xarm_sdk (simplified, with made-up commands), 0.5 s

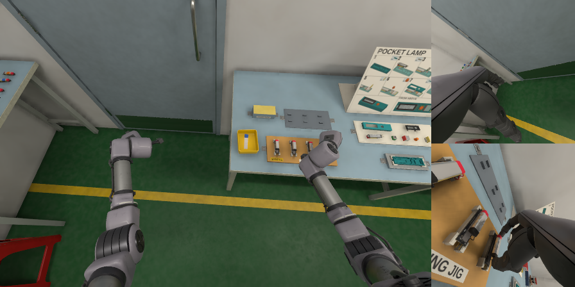R 399 -601 864, -22 -58 -78, 90 -44 8, 30, tips 14 14 124, 23 74 125, 5 44 67, -12 42 59, -28 39 54. L 663 219 833, 3 20 -98, -93 -34 -10, 96, tips 15 12 123, 26 -105 124, 5 -106 125, -16 -106 122, -40 -102 103. Base. Camera 218 -17 1644, 40 -12 -91, -29 -96 0
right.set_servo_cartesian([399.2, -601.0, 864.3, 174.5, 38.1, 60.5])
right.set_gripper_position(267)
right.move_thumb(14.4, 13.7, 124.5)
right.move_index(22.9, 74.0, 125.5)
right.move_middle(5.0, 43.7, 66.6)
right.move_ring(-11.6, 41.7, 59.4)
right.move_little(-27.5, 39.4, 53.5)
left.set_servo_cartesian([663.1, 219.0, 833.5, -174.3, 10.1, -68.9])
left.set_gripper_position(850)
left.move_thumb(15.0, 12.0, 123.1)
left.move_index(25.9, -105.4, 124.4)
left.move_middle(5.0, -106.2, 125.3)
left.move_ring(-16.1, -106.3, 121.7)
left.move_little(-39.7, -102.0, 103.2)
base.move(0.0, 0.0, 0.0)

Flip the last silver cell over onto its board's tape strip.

right.set_servo_cartesian([400.5, -600.6, 860.8, 174.0, 39.8, 59.5])
right.set_gripper_position(133)
right.move_thumb(15.7, 20.6, 123.6)
right.move_index(22.4, 67.9, 124.5)
right.move_middle(5.0, 43.7, 67.2)
right.move_ring(-11.5, 41.7, 59.3)
right.move_little(-27.3, 39.5, 53.4)
left.set_servo_cartesian([663.1, 218.8, 833.5, -174.3, 10.1, -68.9])
base.move(0.0, -0.2, 0.0)
